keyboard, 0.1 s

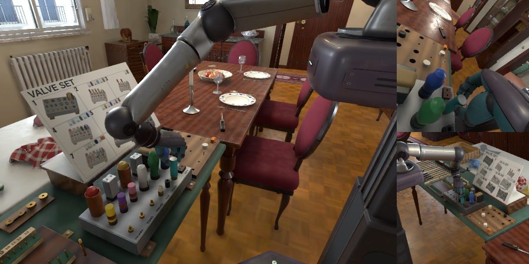R -72 420 569, 13 98 12, 72 -17 67, 17, tips 16 31 124, 24 63 125, 6 63 125, -10 43 56, -22 42 51. Base. Camera 558, 1 49 87, 100 -2 0

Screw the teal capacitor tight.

> q6 x15 thumb -1 -7 3 index 1 4 2 middle 0 4 2
